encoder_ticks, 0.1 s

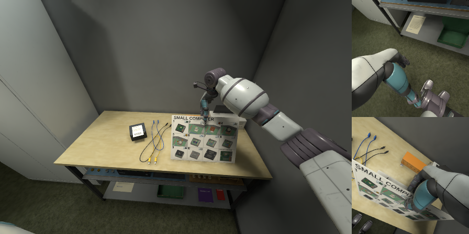R joints 87 21 -61 77 61 -101 39, 773 -33 1057, -49 -8 -87, 86 12 -50, 35, tips 22 29 153, 30 84 155, 6 85 154. L joints -36 14 -1 132 -1 -75 77, 138 238 651, -18 -44 -88, -40 -79 47, 119, tips 21 14 152, 30 -130 154, 6 -130 154. Torso joints 525. Base. Head 12 38. Camera 166 19 1513, 77 17 -61, 21 -98 0
3038,2282,1350,2926,2747,902,2494,35,22,29,153,30,84,155,6,85,154,1639,2208,2031,3546,2041,1200,2924,119,21,14,152,30,-130,154,6,-130,154,525,0,0,2048,2189,2477

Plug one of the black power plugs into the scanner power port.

3038,2281,1349,2926,2747,902,2494,28,22,33,153,30,79,155,6,80,154,1639,2208,2032,3546,2041,1200,2924,119,21,13,152,30,-130,154,6,-130,154,525,0,0,2048,2189,2477
